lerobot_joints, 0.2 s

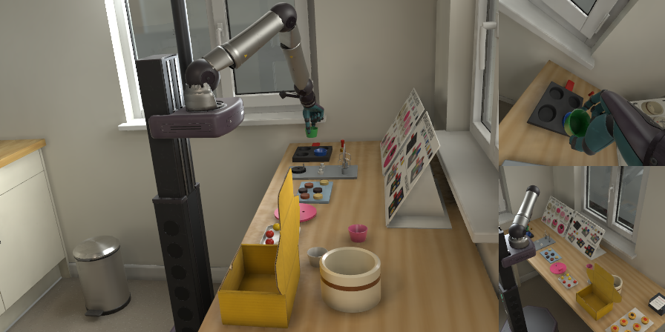R joints -41 63 25 89 47 -2 -83, 316 530 154, 0 0 -100, 14 99 0, 33, tips 15 14 124, 15 80 125, 6 45 64, -10 42 58, -22 42 52. Torso joints 910. Base. Camera 692 -1523 719, -30 90 -32, 96 28 -10
{"j1.pos": -40.6, "j2.pos": 63.4, "j3.pos": 24.9, "j4.pos": 88.6, "j5.pos": 46.7, "j6.pos": -1.7, "j7.pos": -83.0, "grip.pos": 34, "thumb_x.pos": 15.2, "thumb_y.pos": 14.5, "thumb_z.pos": 124.2, "index_x.pos": 14.8, "index_y.pos": 80.2, "index_z.pos": 125.3, "middle_x.pos": 6.4, "middle_y.pos": 44.6, "middle_z.pos": 64.5, "ring_x.pos": -9.9, "ring_y.pos": 41.6, "ring_z.pos": 57.8, "little_x.pos": -21.9, "little_y.pos": 41.7, "little_z.pos": 52.2, "t1.pos": 910.4, "forward.pos": 0.0, "left.pos": 0.0, "turn_left.pos": 0.0}

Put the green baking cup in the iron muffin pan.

{"j1.pos": -53.1, "j2.pos": 69.3, "j3.pos": 16.7, "j4.pos": 75.7, "j5.pos": 48.3, "j6.pos": 5.5, "j7.pos": -80.6, "grip.pos": 18, "thumb_x.pos": 15.3, "thumb_y.pos": 21.7, "thumb_z.pos": 123.4, "index_x.pos": 15.4, "index_y.pos": 72.4, "index_z.pos": 124.7, "middle_x.pos": 6.4, "middle_y.pos": 44.7, "middle_z.pos": 64.4, "ring_x.pos": -10.0, "ring_y.pos": 41.8, "ring_z.pos": 57.7, "little_x.pos": -21.6, "little_y.pos": 41.7, "little_z.pos": 52.0, "t1.pos": 910.4, "forward.pos": 0.0, "left.pos": -0.1, "turn_left.pos": 0.0}
